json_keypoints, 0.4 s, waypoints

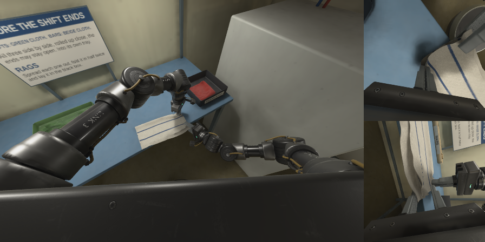R 502 -55 14, 73 61 -30, 23 19 95, 32. L 595 -8 21, 0 0 -100, -90 44 0, 2. Base. Head -3 57. Camera 120 -4 670, 54 -3 -84, -5 -100 0
{"right": {"points": [414.0, -128.4, 50.4, 495.9, -60.3, -10.8, 508.1, -50.3, 39.2]}, "left": {"points": [594.7, -8.1, 141.1, 584.8, -3.3, 21.1, 604.5, -13.0, 21.1]}, "base": [0.0, 0.0, 0.000], "head": [-0.051, 1.001]}

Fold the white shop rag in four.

{"right": {"points": [414.4, -128.4, 56.7, 496.3, -60.2, -4.4, 508.4, -50.2, 45.6]}, "left": {"points": [594.8, -8.1, 141.1, 585.5, -3.6, 21.1, 603.9, -12.7, 21.1]}}
